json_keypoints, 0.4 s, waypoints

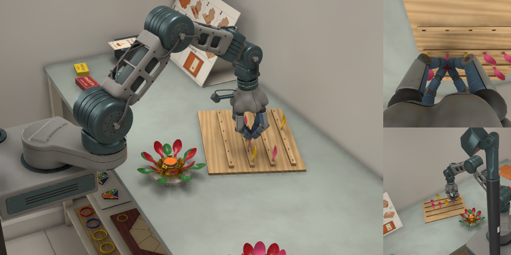R 645 -78 86, 11 -4 -99, 93 36 9, 9, tips 0 -14 156, 13 0 156, 0 14 156, -14 0 156. Base. Camera -285 -1374 1085, 42 74 -53, 88 -48 1
{"arm": {"points": [631.8, -72.3, 204.9, 631.7, -82.7, 84.5, 658.3, -72.5, 87.0], "thumb": [0.0, -13.6, 156.0], "index": [12.9, 0.0, 156.0], "middle": [0.0, 14.0, 156.0], "ring": [-13.8, 0.0, 155.9]}, "base": [0.0, 0.0, 0.000]}

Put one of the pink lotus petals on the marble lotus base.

{"arm": {"points": [606.7, -74.4, 259.0, 610.6, -80.6, 138.8, 629.9, -75.9, 140.8], "thumb": [0.0, -11.7, 155.4], "index": [8.4, 0.0, 154.0], "middle": [0.0, 8.8, 154.0], "ring": [-8.8, 0.0, 153.9]}, "base": [0.1, 0.0, 0.000]}
